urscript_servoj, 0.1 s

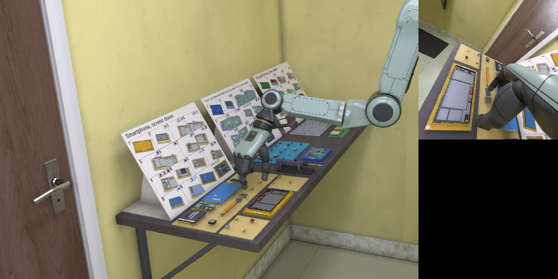R joints -10 9 90 32 -81 -60, 540 202 59, -1 0 -100, 34 94 0, 45, tips 19 12 149, 20 99 150, 8 52 89, -13 48 79. Torso joints 770. Base. Camera -142 1501 649, 52 -80 -29, -85 -52 -9
servoj([-0.1793, 0.1642, 1.5758, 0.5557, -1.4161, -1.0404])
rq_move(155)
set_thumb([0.019, 0.012, 0.149])
set_index([0.020, 0.099, 0.150])
set_middle([0.008, 0.052, 0.089])
set_ring([-0.013, 0.048, 0.079])
set_torso([0.770])
set_base([0.000, 0.000, 0.0000])

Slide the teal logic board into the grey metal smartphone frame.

servoj([-0.2330, 0.1619, 1.5796, 0.4827, -1.3067, -0.8597])
rq_move(186)
set_thumb([0.019, 0.022, 0.149])
set_index([0.020, 0.088, 0.150])
